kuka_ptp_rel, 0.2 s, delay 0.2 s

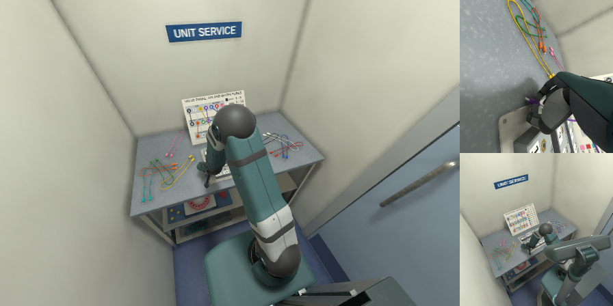R joints -12 35 125 -22 -31, 557 100 5, 20 -28 -94, 80 59 0, 1, tips 18 34 106, 19 57 107, 7 43 68. Torso joints 639. Base. Head -19 47. Camera 16 147 740, 65 -22 -73, -32 -95 0

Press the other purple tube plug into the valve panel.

PTP_REL {A1 0.35, A2 -4.86, A3 0.56, A4 3.93, A5 -0.43}
GRIP(0.0)
SET_thumb({thumb_x 0.4, thumb_y 1.5, thumb_z -0.9})
SET_index({index_x 0.5, index_y -1.0, index_z -1.0})
SET_middle({middle_x 0.0, middle_y 0.0, middle_z -1.7})
